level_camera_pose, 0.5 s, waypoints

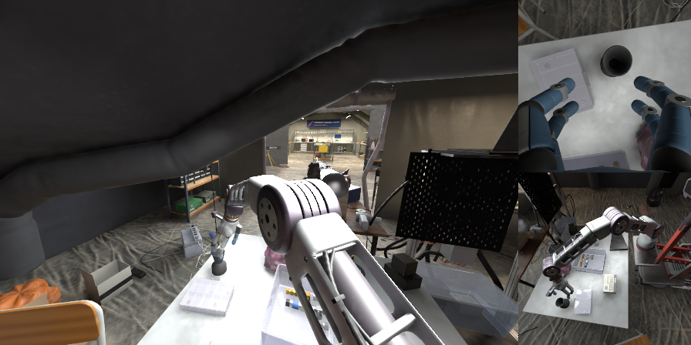R -147 456 644, -25 95 16, 41 -5 91, 78, tips 18 -47 147, 18 47 147, -18 47 147, -18 -47 147. Base. Camera 1336, 0 21 98, 100 0 0
R463614411475595516541495591078t500500500i500500500m500500500r500500500 B500500500

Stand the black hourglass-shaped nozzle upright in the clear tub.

R464616419473594518555499584077i500500501m500500501r500500501
